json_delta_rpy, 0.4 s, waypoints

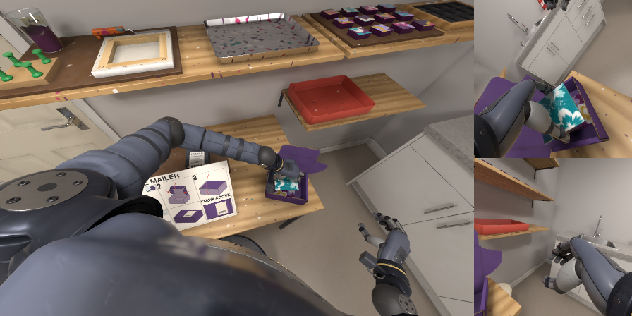R 369 -340 240, 68 18 -71, 67 -55 50, 37, tips 15 21 124, 21 73 126, 4 73 125, -12 74 122, -27 75 110. L 465 -64 150, 14 -4 -99, -31 95 -8, 95, tips 16 8 124, 24 -102 125, 6 -101 125, -11 -43 56, -22 -42 51. Base. Head 22 58. Camera 114 26 796, 49 20 -85, 37 -93 0

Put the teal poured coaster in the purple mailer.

{"right": {"position": {"x": -0.2, "y": 0.0, "z": 0.1}, "rotation": {"roll": 0.0, "pitch": 0.0, "yaw": 0.1}, "thumb": {"thumb_x": -0.2, "thumb_y": -0.2, "thumb_z": 0.0}, "little": {"little_x": 0.0, "little_y": 0.2, "little_z": 0.0}}, "left": {"position": {"x": 17.2, "y": -23.8, "z": -43.6}, "rotation": {"roll": 3.1, "pitch": 4.8, "yaw": -9.0}, "grip": 0.83, "thumb": {"thumb_x": -0.7, "thumb_y": -15.4, "thumb_z": 2.4}, "index": {"index_x": -0.2, "index_y": 7.1, "index_z": 1.6}, "middle": {"middle_x": -0.2, "middle_y": 8.4, "middle_z": 0.1}, "ring": {"ring_x": -0.2, "ring_y": -0.3, "ring_z": -0.4}, "little": {"little_x": 0.4, "little_y": 0.0, "little_z": 0.0}}}
